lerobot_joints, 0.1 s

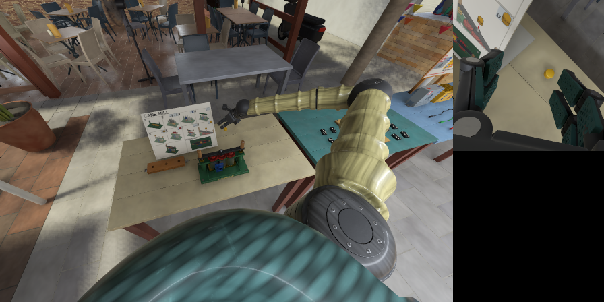R joints 95 73 62 107 58 35 37, 775 -460 174, 60 12 -79, 25 -97 4, 72. Torso joints 797. Base. Head -33 51. Camera 114 -43 840, 53 -34 -78, -54 -84 0
{"j1.pos": 95.1, "j2.pos": 73.3, "j3.pos": 62.0, "j4.pos": 107.4, "j5.pos": 58.4, "j6.pos": 34.6, "j7.pos": 36.9, "grip.pos": 64, "t1.pos": 797.3, "forward.pos": 0.0, "left.pos": 0.0, "turn_left.pos": 0.0, "pan.pos": -33.0, "tilt.pos": 50.9}

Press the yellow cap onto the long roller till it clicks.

{"j1.pos": 89.4, "j2.pos": 70.5, "j3.pos": 66.9, "j4.pos": 103.2, "j5.pos": 49.3, "j6.pos": 37.1, "j7.pos": 50.9, "grip.pos": 64, "t1.pos": 798.6, "forward.pos": 0.0, "left.pos": 0.0, "turn_left.pos": 0.0, "pan.pos": -32.9, "tilt.pos": 50.9}
